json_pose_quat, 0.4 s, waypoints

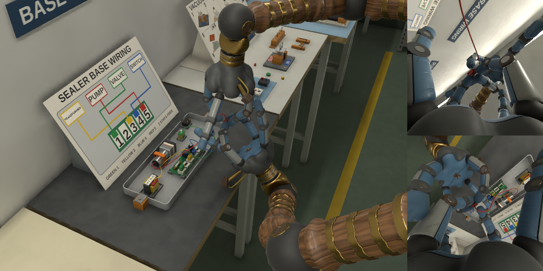R 695 -56 188, 6 0 -100, 100 3 6, 17, tips 0 -18 179, 144 0 160, 0 19 179, -140 0 163. L 695 -57 183, 67 1 74, -1 100 0, 11, tips 0 16 162, 115 0 177, -2 -15 162, -117 0 177. Base. Camera 321 750 873, 37 -67 -64, -88 -48 -1
{"right": {"position": [0.695, -0.056, 0.188], "rotation": [0.020, 0.697, 0.716, 0.022], "gripper": 0.017, "thumb": [0.000, -0.018, 0.179], "index": [0.144, 0.000, 0.160], "middle": [0.000, 0.019, 0.179], "ring": [-0.140, 0.000, 0.163]}, "left": {"position": [0.695, -0.057, 0.183], "rotation": [0.934, -0.003, 0.358, 0.007], "gripper": 0.011, "thumb": [0.000, 0.016, 0.162], "index": [0.115, 0.000, 0.177], "middle": [-0.002, -0.015, 0.162], "ring": [-0.117, 0.000, 0.177]}, "base": [0.000, 0.000, 0.000]}

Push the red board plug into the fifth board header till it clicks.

{"right": {"position": [0.694, -0.056, 0.187], "rotation": [0.021, 0.693, 0.720, 0.023], "gripper": 0.000, "thumb": [0.000, -0.010, 0.179], "index": [0.147, 0.000, 0.157], "middle": [0.000, 0.010, 0.179], "ring": [-0.146, 0.000, 0.157]}, "left": {"position": [0.695, -0.058, 0.183], "rotation": [0.933, -0.003, 0.360, 0.008], "gripper": 0.000, "thumb": [0.000, 0.012, 0.159], "middle": [-0.002, -0.008, 0.157], "ring": [-0.116, 0.000, 0.177]}, "base": [0.000, -0.001, -0.001]}
